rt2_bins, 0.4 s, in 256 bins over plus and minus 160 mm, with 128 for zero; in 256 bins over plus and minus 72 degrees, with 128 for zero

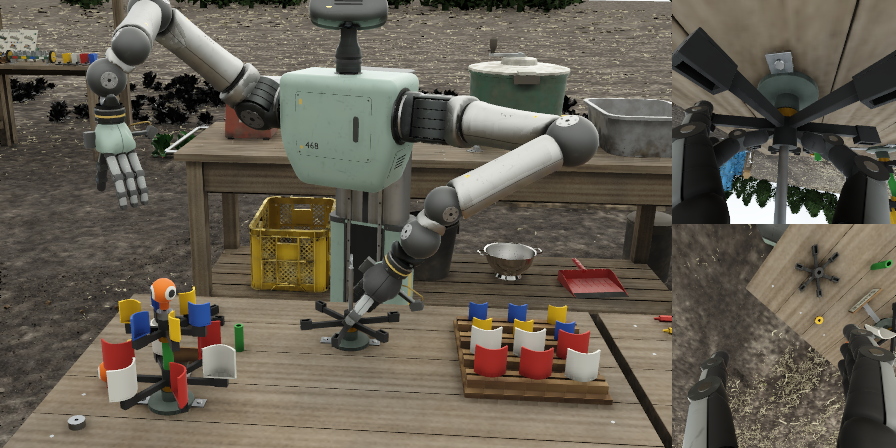R 552 -292 1133, -1 -1 -100, 37 93 -1, 126, tips 0 -75 145, 23 74 147, 0 74 147, -23 74 147. L 424 188 896, 7 -59 -81, 99 15 -2, 33, tips 0 27 129, 23 -84 142, 0 -24 131, -23 -85 142. Base. Camera 1668 765 1550, -85 -42 -31, -44 90 1

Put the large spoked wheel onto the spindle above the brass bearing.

0 128 128 128 128 128 128 0 128 128 128 128 128 128 128 128 128 128 128 128 128 129 129 128 128 128 183 128 127 128 128 121 122 128 129 128 128 120 122 128 128 128
